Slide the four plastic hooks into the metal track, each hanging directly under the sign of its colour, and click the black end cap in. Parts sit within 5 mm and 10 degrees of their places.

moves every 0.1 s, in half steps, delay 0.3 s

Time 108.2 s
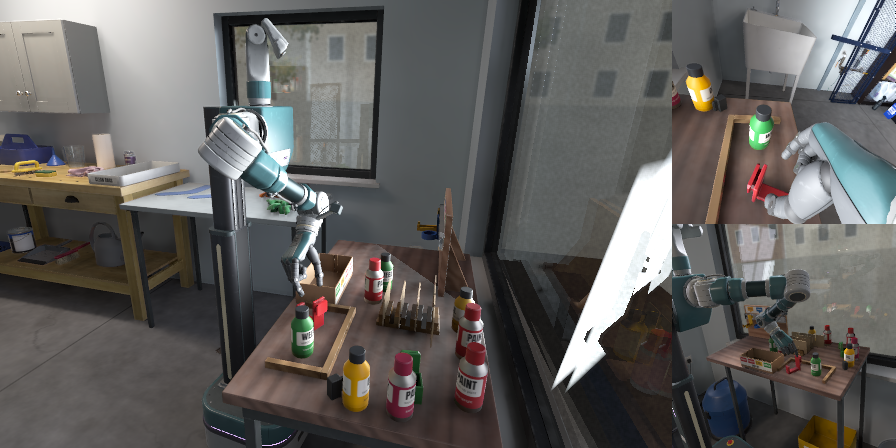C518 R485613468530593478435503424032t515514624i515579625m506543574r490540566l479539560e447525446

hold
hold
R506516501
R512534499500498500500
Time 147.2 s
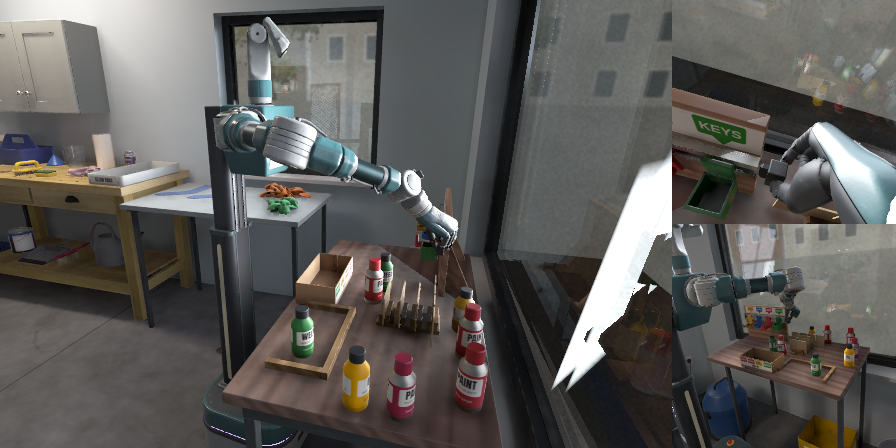C518 R576595501513593536593501462006t515531624i516560625m507545563r490543556l478542551e476521459

hold
hold
R499498506
R501496509
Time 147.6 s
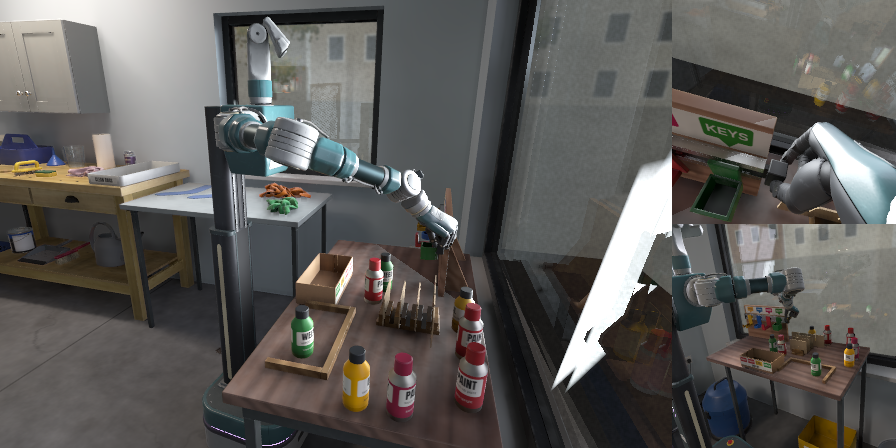C518 R576595503514592536592501462006t515531624i516560625m507545563r490543556l478542551e476521459

R502498513499498498500
R502498516
R500498517
R501498519500500500500
R501498519
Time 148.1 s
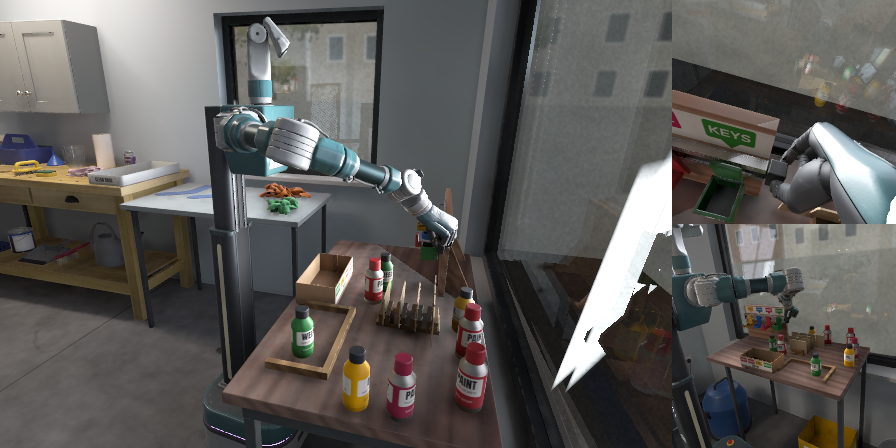C518 R577595504514592536592501462006t515531624i516560625m507545563r490543556l478542551e477522460

R501498519
R501498519t506527489i506472487
hold
hold
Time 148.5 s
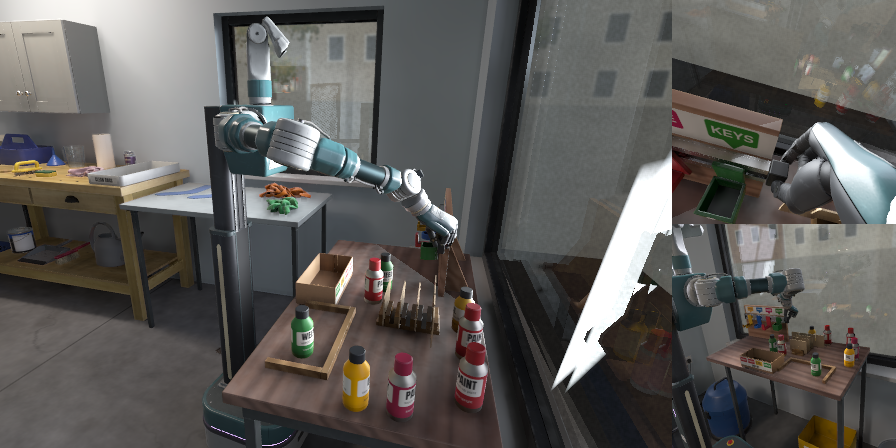C518 R577595504514592535592501461006t514532624i516560625m507545563r490543556l478542551e478522460

R502498523t508537482i508463479
R504498529t509539479i509461476
R505498534t509540479i509460476
R506498535t508540479i509460475
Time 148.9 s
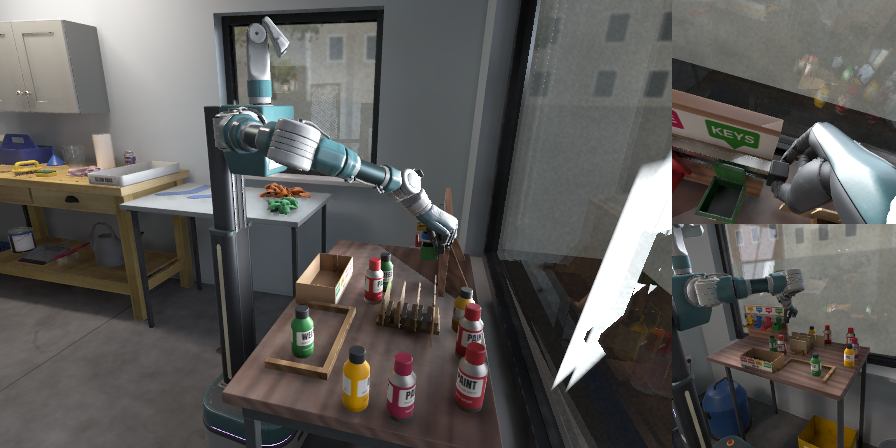C518 R577595504514593535592501461006t513532624i515560625m507545563r490543556l478542551e478522460

R507498537t508539479
R506498535
hold
Rt511538480
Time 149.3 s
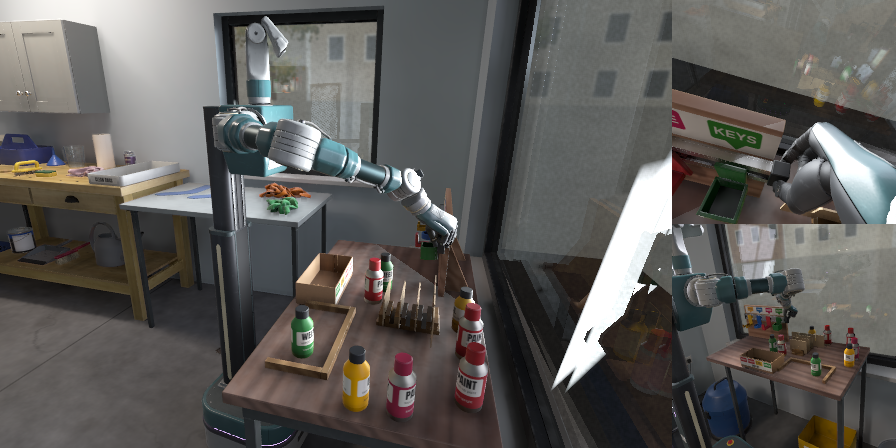C518 R577595505514593535592501460005t511533623i515560625m507545563r490543556l478542551e479522461

hold
hold
R502500516
R498500504
R497500500
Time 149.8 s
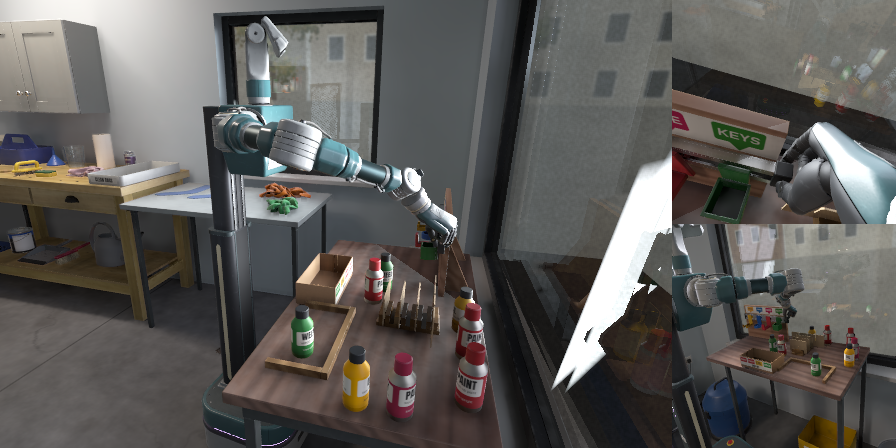C518 R577595506514593534592501460004t508534623i515561625m507545563r490543556l478542551e479522461

R497500500
R499498498
R498498497
hold
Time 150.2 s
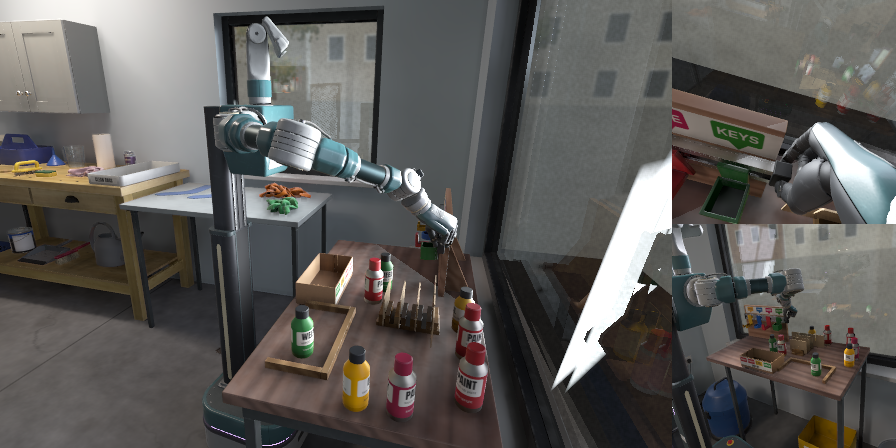C518 R577595505514593535592501462004t510533623i515561625m507545563r490543556l478542551e478522461

hold
hold
R500498503t504521492i504477491e504494502
R501498504t499500500i500499500
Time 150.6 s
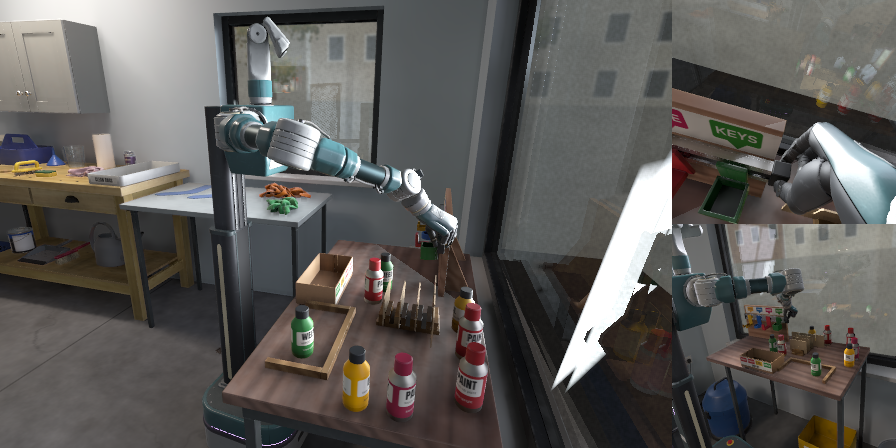C518 R577595505514592536593501462005t511533623i516560625m507545563r490543556l478542551e477522460

Rt499499500i499501500
Rt499499500i498502500
Rt500499499i499502499
Rt500499499i499502499
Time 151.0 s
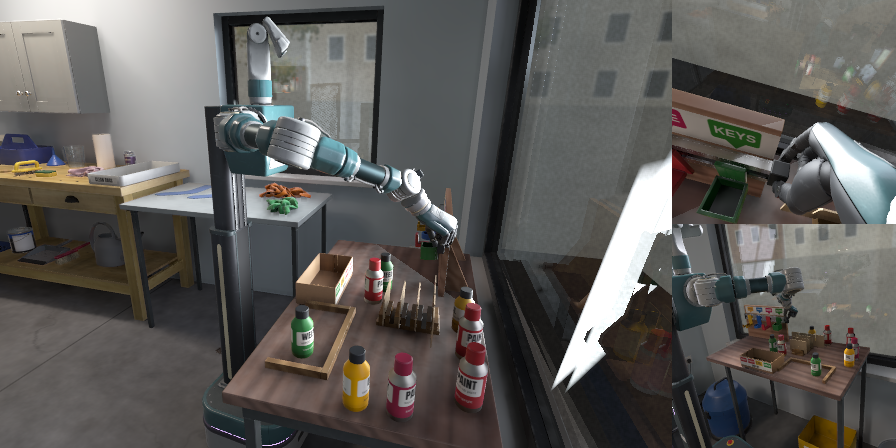C518 R577595505514592536592501462007t512531624i517561626m507545563r490543556l478542551e478521460

Rt502492500i499508500m500498503r500500503l500499503
R496498498t503490501i499509500m500498505r500499504
R493494490t503493501m500499507r500498507l501498506
R489486478m500500506l500499503
